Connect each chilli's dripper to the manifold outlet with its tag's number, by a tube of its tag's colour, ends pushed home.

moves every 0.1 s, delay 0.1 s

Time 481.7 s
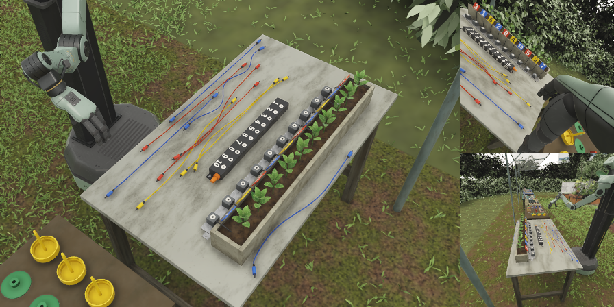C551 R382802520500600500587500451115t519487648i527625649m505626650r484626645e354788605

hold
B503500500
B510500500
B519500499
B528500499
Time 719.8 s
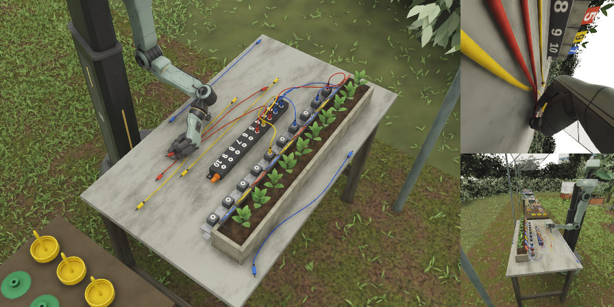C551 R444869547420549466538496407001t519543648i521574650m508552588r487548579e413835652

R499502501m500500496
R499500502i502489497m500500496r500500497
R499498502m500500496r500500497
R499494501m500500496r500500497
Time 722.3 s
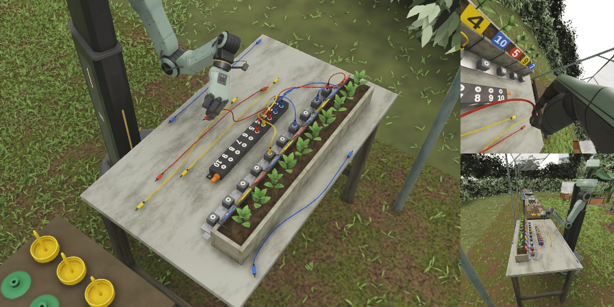C551 R486818553462590478509480402000t519544648i522571650m509554576r487551568e447825631

R548483498499507474500t501511496i501489496
R549483498501508475500
R549484497503510476500i502489497
R547489490504511478500
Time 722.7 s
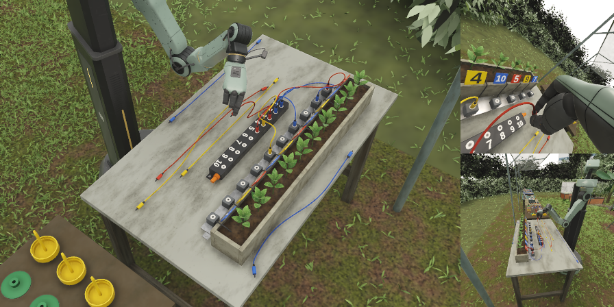C551 R512810552500598482486482403000t519545648i521571650m509554576r487551568e458818625

R542497482505512481500
R523511470505513483500
R502525460503514485500
R487532457502514486500
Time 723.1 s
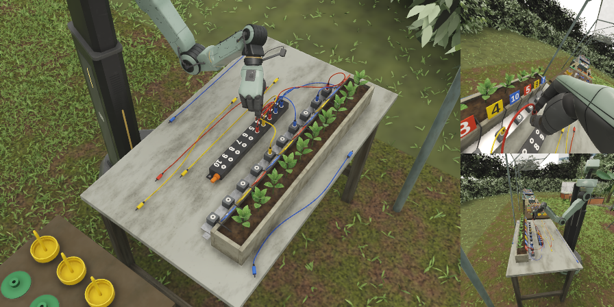C551 R524815540522597486464495407000t519545648i522571650m509554576r487551568e462813618

R480534459501514487500
R478536460500515488500
R479536461499515489500
R480536462498515490500
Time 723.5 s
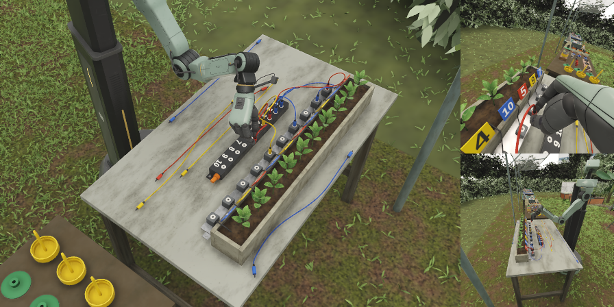C551 R517829522536591481444505417000t519545648i522571650m509554576r487551568e454815613

R481536465498515492500
R483535472498513495500
R487532479499510497500
R493529488501506499500
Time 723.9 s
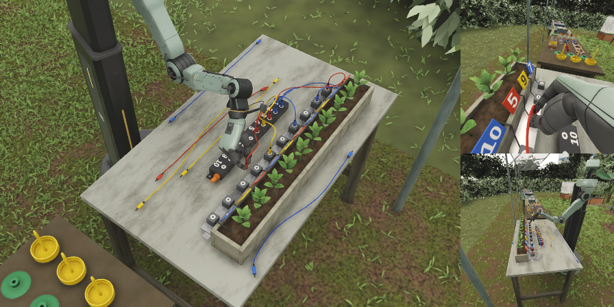C551 R511843509540588473431509428000t519545648i522571650m509554576r487551568e451815610

R496524494501503501500
R498514498
Rt502508498i501491497
Rt502507498i501492497
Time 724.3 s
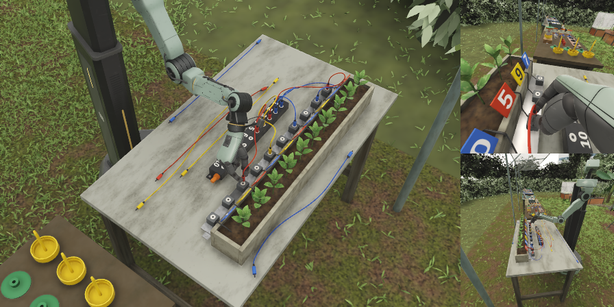C551 R510851507538588473428510431000t519545648i522571650m509554576r487551568e451815609

Rt501503499i500496498
Rt501504499i500497499m500500501r500500501
Rm500500502
R499502500t501505499i501496499
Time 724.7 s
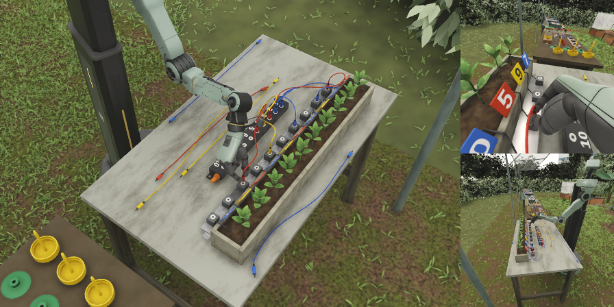C551 R510851507538588473428510431000t520544648i521572650m509554576r487551568e451815609

R499504501499500500500
R499505501
R500504500
R500504500
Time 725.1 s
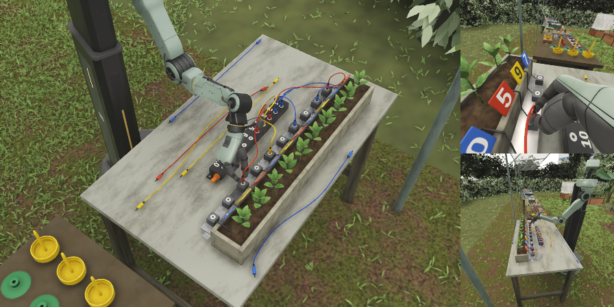C551 R510853507538588472428509431000t520544648i522572650m509554577r487551569e451815610

R500504500
hold
Rt500506498i500494499
Rt500507498i500493498
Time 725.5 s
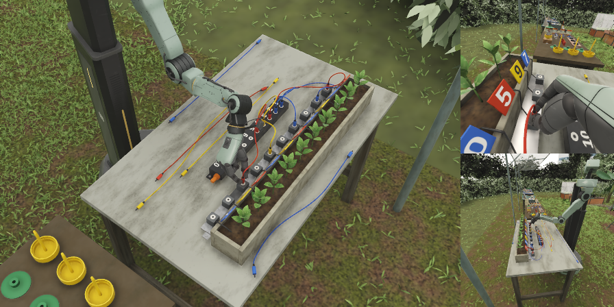C551 R510853507538588472428509431000t520544648i522572650m509554577r487551569e451815610

R500502500t500508497i501491497m500500499r500500499
Rt501509497i502490497
R500502501t501513495i502487496
R500504501t502517494i503484495
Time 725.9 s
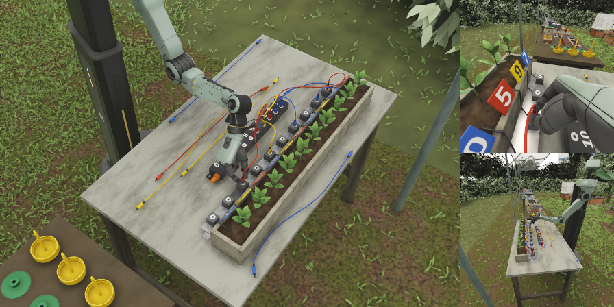C551 R510854507538588472428509431000t520545648i522571650m509554577r487551568e450816610

R500506501
R500507501t501516494i502483494
R500506500i502483494m500500499
hold
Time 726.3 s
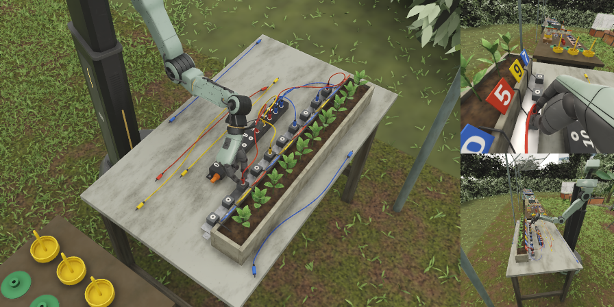C551 R509855507538588471428509431000t520546647i521571650m509554576r487551568e450816610

hold
R501502501
R501499501t501512496i502487496
Rt500504499i500496499
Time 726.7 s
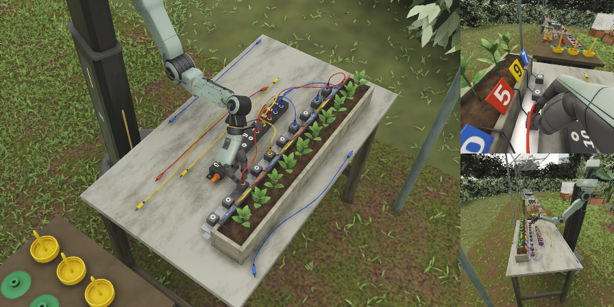C551 R509855507538588472428509431000t520546647i521571650m509554576r487551568e450816610

Rt500499500i500500499
Ri500501500
Rt500499500
hold
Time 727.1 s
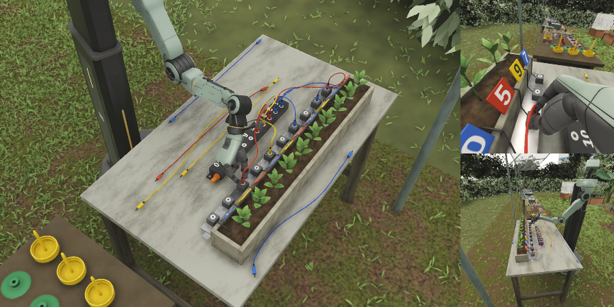C551 R510854507538588472428509431001t520544648i521574650m509554576r487551568e450816610

R500499499499500501500
R501495499497500502500t501500500
R501491500495500502500
R500489500494500502500i500499499
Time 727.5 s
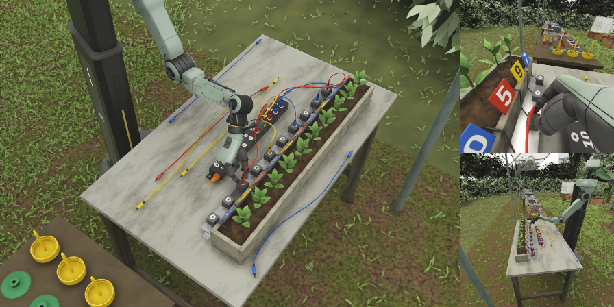C551 R510852507536588468428505431001t520543648i521573650m509554576r487551568e451816611

R500490500495501502500t501501499
R501494500497501501500
Rt500498500i500501500m500499506r500498505
Rt499496501i500501501m500499505r500499506
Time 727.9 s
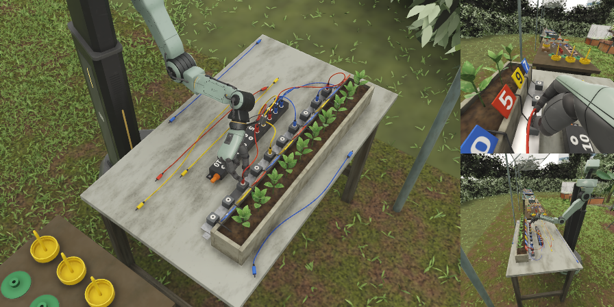C551 R510850506534587464427500432001t521543647i521573649m509553578r487550570e451816612

Ri500501501m499499513r500498511
Rt499501501i500497500
Ri500495500
Rt499503501i500495500
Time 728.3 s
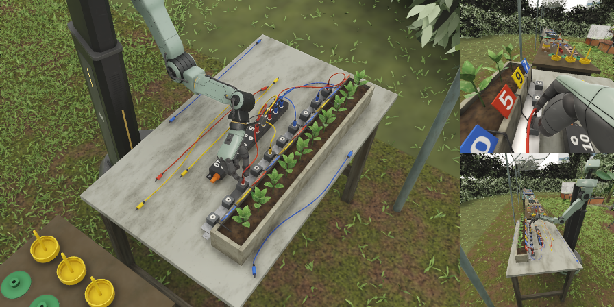C551 R510850506534587464427500432000t520543648i521570650m508552589r487549579e451816612

Rt499500500i500499500
Rt500506498i501494498m500500499r500500499
Rt501512496i502489496m500500496r500500496
R500502500t502517494i503484494
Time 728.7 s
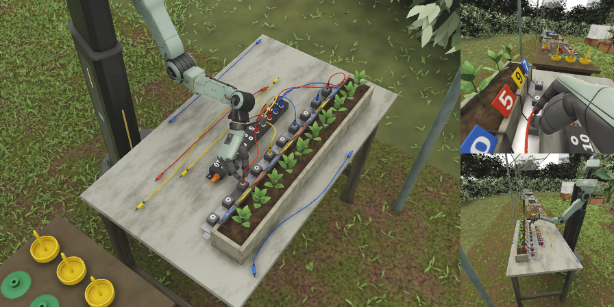C551 R510850506534587464427500432000t520545648i522567649m508552588r487549578e451816612

R499505500t502515495m500500496r500500496
R499507501m500500496r500500497
R499509501t501516495i502484494m500500496r500500497
R500511501m500500496r500500497
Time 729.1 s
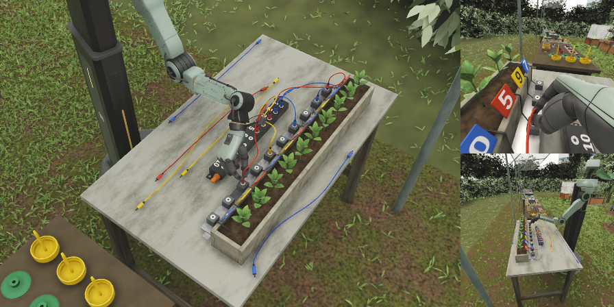C551 R510851506535586463427500431000t520547648i522566649m508553582r487549573e451816612

R500513501m500500496r500501497
R499515502r500501497
R499515502t501514495i502486495m500500497r500501497
Rt501513495i502487495m500501497r500501497
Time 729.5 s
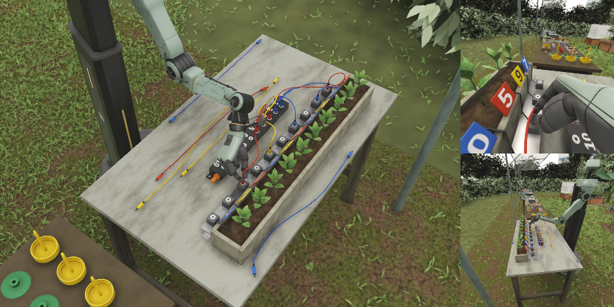C551 R510852506535586462427500431000t521547648i522566649m508553579r487550570e451817613

Rt500513496
Rt500512496i502488496m500501498r500502499
Rt500513496i502487496
R499512501t500514495i502487495
R500507501
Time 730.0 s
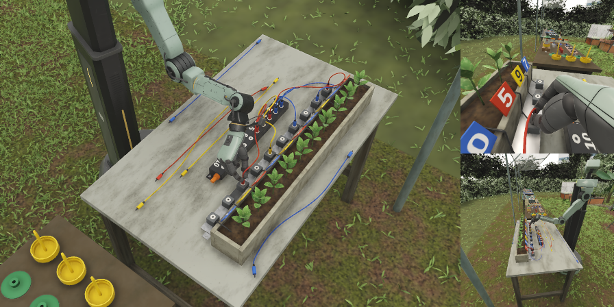C551 R510852507535586462427500431000t521546648i522566650m508554576r487552568e451817613

R500501500t500513496i502488496
R500499500
R500499500t501512496
Rt500508497i501492497m500500502r500499502
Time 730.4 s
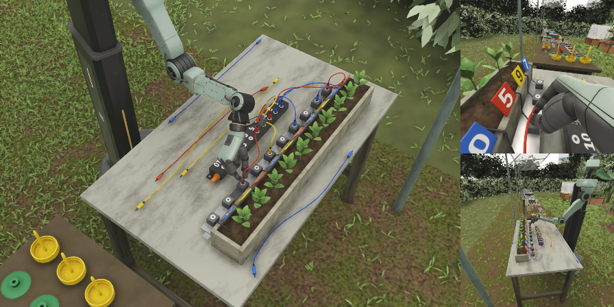C551 R510851506534587464427500431000t520547648i522567650m508554576r487552568e451817612

Rt500499499i500500499m500499505r500499506
Rt499493500i499506500m500497510r500496509
Rt500492501i499507501m500499511r500497508
Rt500493501i499507501r500499506
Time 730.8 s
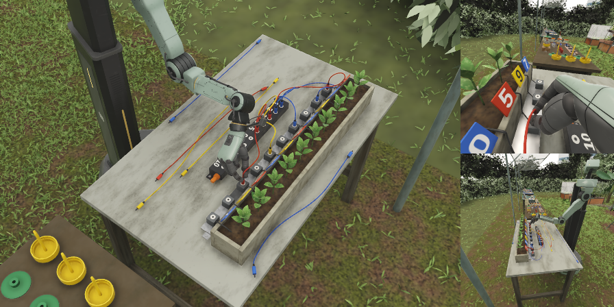C551 R510852506534587464427500432001t519541648i521571650m508551585r487548576e451816612

R498498502i499503501r500500504
R494492510t500499500i500501500m500500502r500500502
R489484520500499500500m500500501
R489477529500498501500
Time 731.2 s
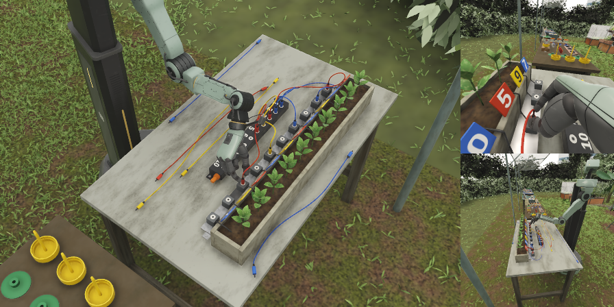C551 R508849509534587464427500431007t520538648i521575651m508552589r487548580e448819616

R493473535502495503500
R498476534506487507500
R502482529509478511500
R505488527510474514500
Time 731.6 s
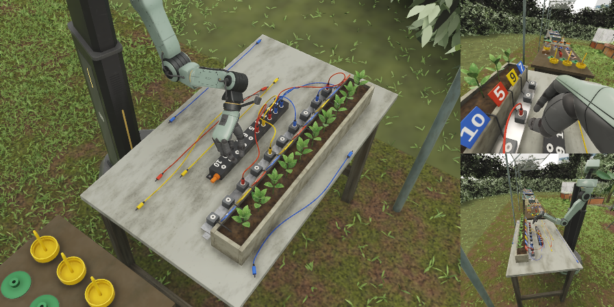C551 R506838524532591473438499422007t519538648i521575650m508552590r487548580e446822621

R508492528509473515500
R511494529507473515500
R512497530505473515500
R512499530503473515500
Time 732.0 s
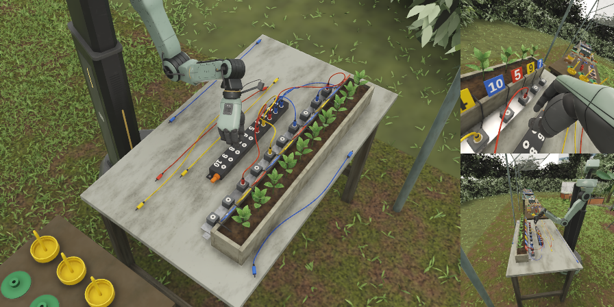C551 R509835538517598495475499403007t519538648i521575650m508552590r487548580e447822622

R513500530502473515500
R513501531500473514500
R514501532499472513500
R513501532497472513500
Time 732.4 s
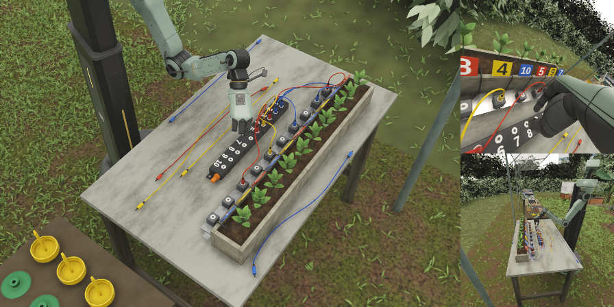C551 R514836553493600498522499402007t519538648i521575650m508552590r487548580e448823627

R513502532496472512500
R512503533495472511500
R511502534494472510500
R511502534493472509500
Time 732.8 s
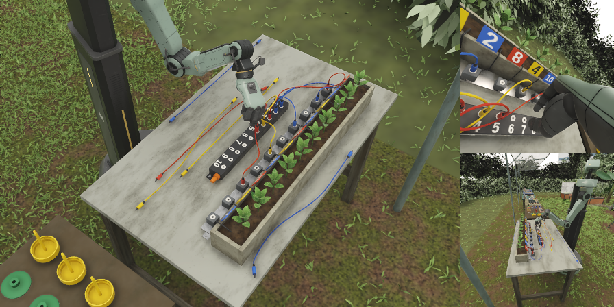C551 R519836566480597485557499418007t519538648i521575650m508552590r487548580e446826634

R511502534493471508500
R510502534492471506500
R509502534492471505500
R508503534492471504500
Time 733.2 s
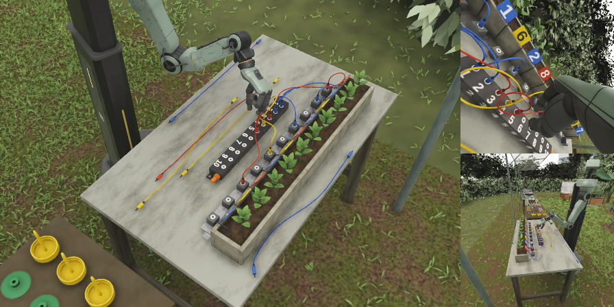C551 R523837580480591463587499451007t519538648i521575650m508552590r487548580e439830642

R508503533492471503500
R508503533492471502500
R507502532492471500500
R506502532493470499500
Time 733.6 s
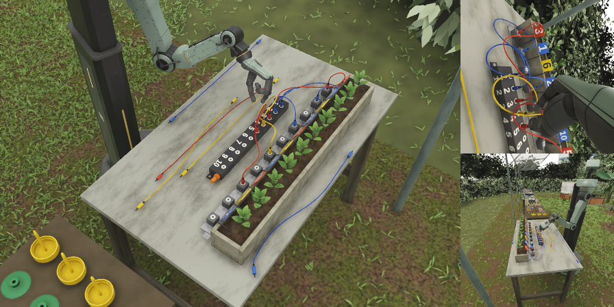C551 R528838594497584446600500494007t519538648i521575650m508552590r487548580e429833648

R506503532494470499500
R507503531494470498500
R507503530495470497500
R506503529496470497500
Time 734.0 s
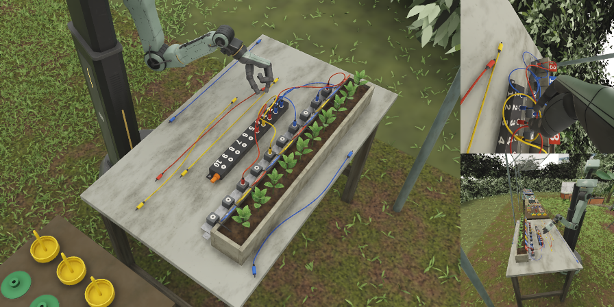C551 R532838609525577442592500539007t519538648i521575650m508552590r487548580e421834651

R506502528497469497500
R506502528497469497500
R507503527498469497500
R508503527499469497500
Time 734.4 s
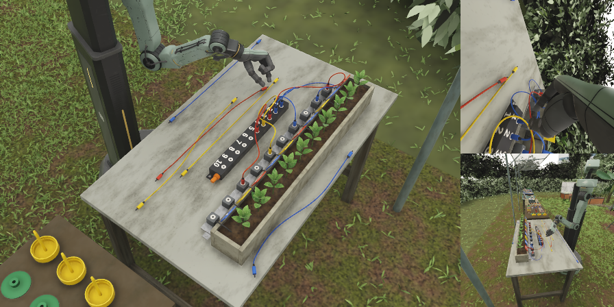C551 R536839622553572455564501577007t519538648i521575650m508552590r487548580e419834651

R508502526500469497500
R509504526500469498500
R509507525500469498500
R509511523501469498500
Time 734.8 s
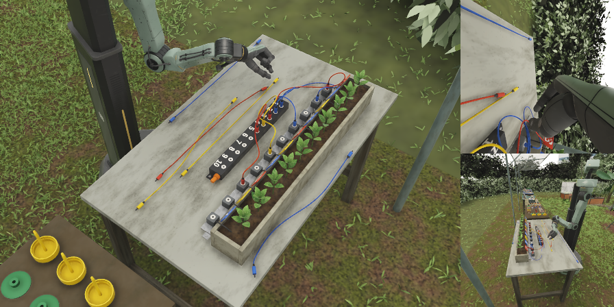C551 R541841637572568488516501599007t519538648i521575650m508552590r487548580e427833647

R509516520501469499500
R508522514501469500500
R506525509501471501500
R503517504501482501500
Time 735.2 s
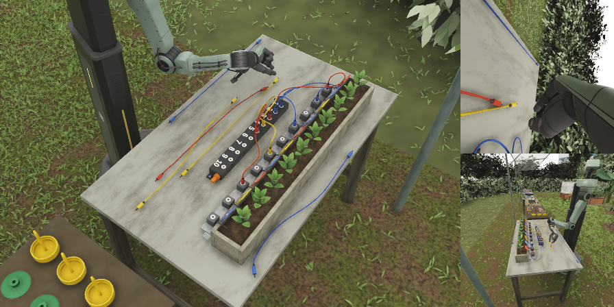C551 R544849645572567518475500597007t519538648i521575650m508552590r487548580e441829640

R501505501500494500500
hold
hold
R501512499500492501500
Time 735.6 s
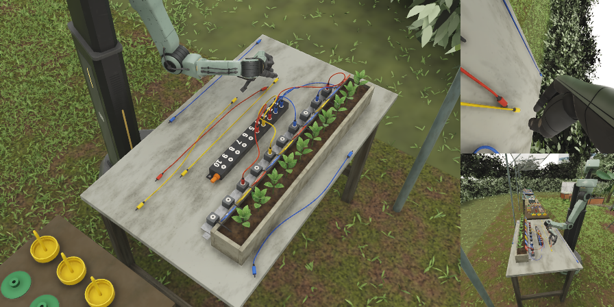C551 R544851646570567526465500594007t519538648i521575650m508552590r487548580e443828639

R502524499500486501500
R501522499500490500500
R500515500
R499507500
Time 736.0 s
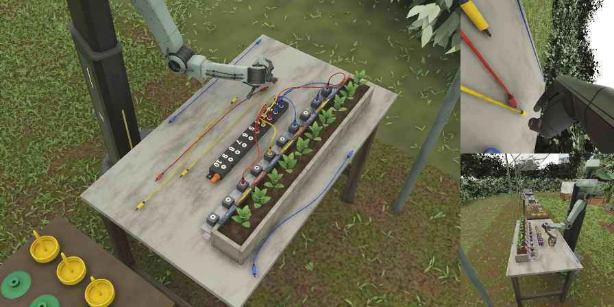C551 R545860646565567536452500588007t519538648i521575650m508552590r487548580e448826637

hold
hold
hold
R500506500
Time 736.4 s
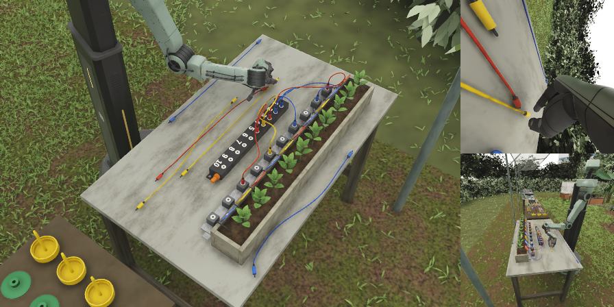C551 R545861646565567536452500588007t519538648i521575650m508552590r487548580e448826637

R500511501
R500513501
R500513500
R500511500
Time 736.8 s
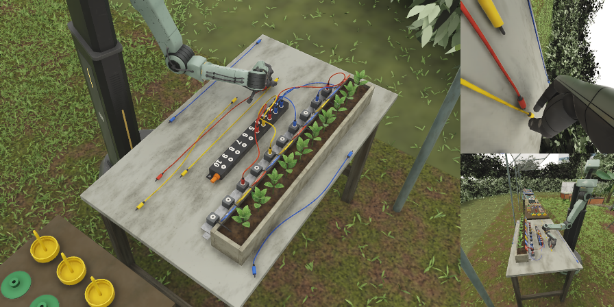C551 R545865646565567536452500588007t519538648i521575650m508552590r487548580e448826637

R500509500t500501500i500498500
R500505500t500504500i501494500
hold
Rt500504500i501493499
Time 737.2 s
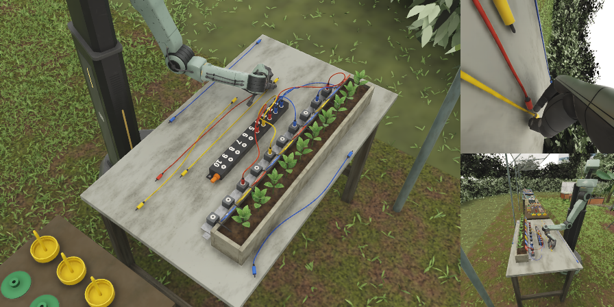C551 R545868647565567536452500588003t520541648i521573651m508552590r487548580e448826637

Rt500504500i501491499
hold
Rt500503500i501491499
Rt500504500i502490498
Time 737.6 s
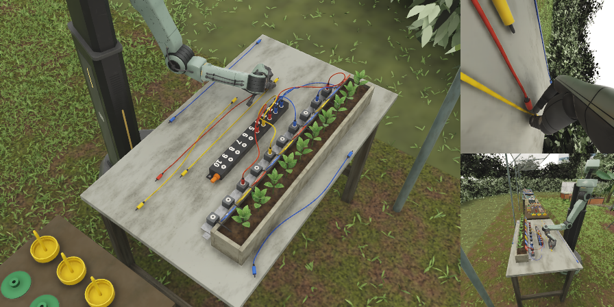C551 R545868647565566536452499588000t520544648i521570652m508552590r487548580e448826637

Ri502490498
Rt500504500i502490497
R500502499t500504500i501495499
R499497502t500505500
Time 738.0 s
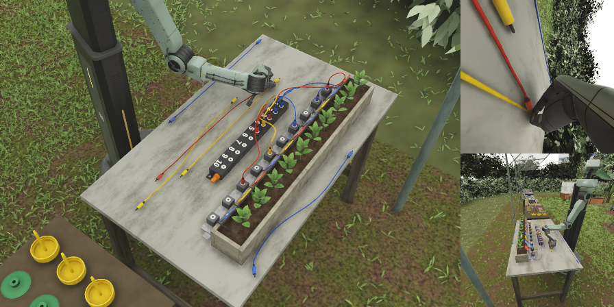C551 R545868647565566536452500588000t520547649i522566651m508552590r487548580e448826637

R497491505t499506499
R492487512t499507499
R488488518500501500500t500506498i501491498m500500499
R487493522t501510497i502487496m500500497r500500497
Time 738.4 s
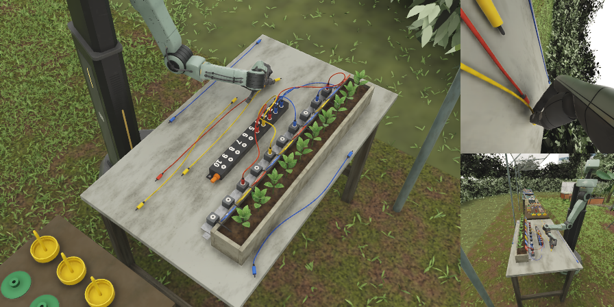C551 R542864650565567535453500588000t520549650i522567652m508552590r487548580e443828640

R486499523500501500500t501512496i503484495m500500496r500500496
R487504522501501500500m500500496
R488507519501501500500m500500496r500500496
R491510514m500500496
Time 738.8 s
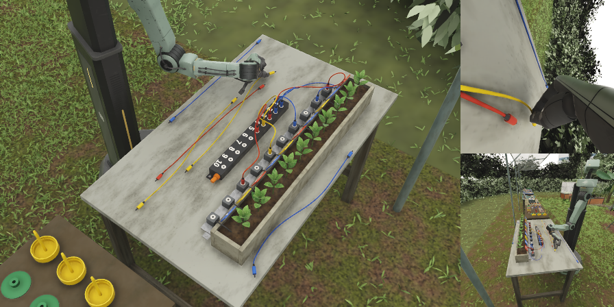C551 R537864660566567534454500589000t520549650i523564651m508552585r487548576e435831645

R495512508500501500500r500500497
R498508504t499507497i500492497m500499500r500500501
R500503501t499497498i499503499m500500505r500500504
Rt499490499i498510499m500500507r500500506
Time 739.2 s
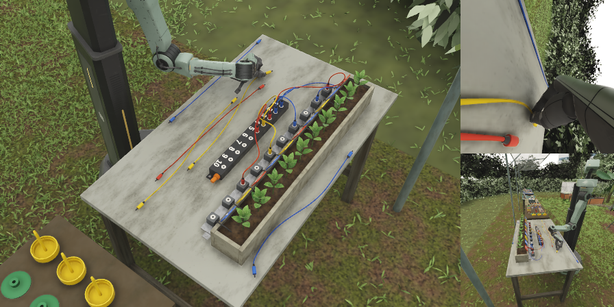C551 R535867663566567533455500589000t520549649i522565651m508552584r487548575e433832647

Rt500488500i499511499m500501506r500500505
Ri499511500
Rt500496500i499508500
hold
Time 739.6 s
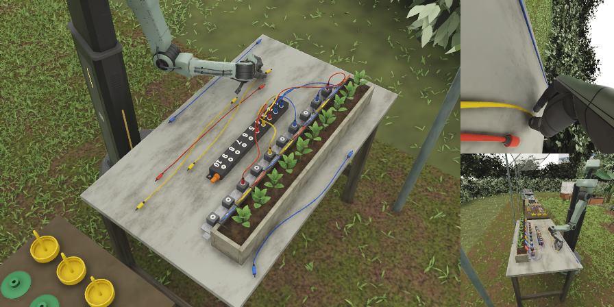C551 R535868663566567533455500589008t520537649i521575650m508553589r487548580e433832647

R500498500
R500492500500499499500i500498500
R501487500502498498500i500497500
R505487502505493495500i500497500
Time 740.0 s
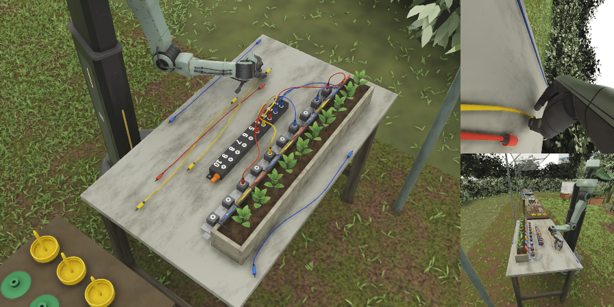C551 R535865663566566534454500589009t519537648i521578650m508553590r487548580e434832646

R509490505507488491500
R511495506508487490500
R511497506508488491500
R507498504505492495500
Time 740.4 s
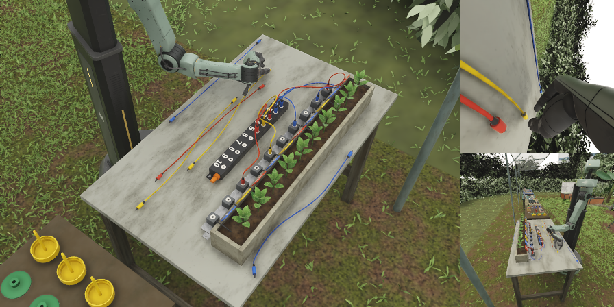C551 R539861666567553552440497580008t519537648i521575650m508553590r487548580e442829643

hold
hold
hold
R501506500499499500500
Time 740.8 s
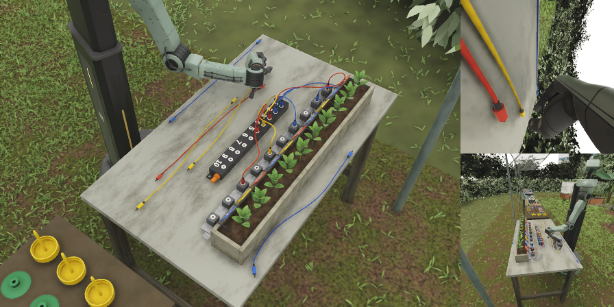C551 R540861667566550557436497577008t519537648i521575650m508553590r487548580e443828642

R503512500499497500500t500504499i500496499m500500498r500500499
R503514500500497500500t500499500i500501500m500499500r499500500
R502514500500497500500t500503499i500497499m500500499r500500499
R500513500t501506499i501495499m500500496r500500497
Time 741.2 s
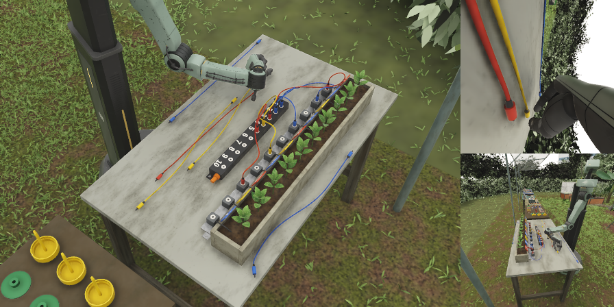C551 R541867667563550559433497574006t519538648i521574649m508552589r486548579e447827641

R500510500t500499501i500502501m500500501r500500501
R500506500t500500501i500500501
R500504500t500497501i499503501r500500502
Rt501504499i501497500m500500499r500500499
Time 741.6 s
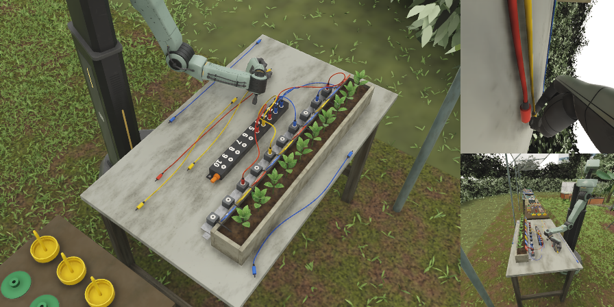C551 R541869667563549560432497574003t519540648i521572649m508552590r486548580e448827641

Rt501509498i501493498m500499496r500500496
R500503501i501492498
R500502501t501507498m500500496r500500496
R500499501t501506498i501492498m500500496r500500497
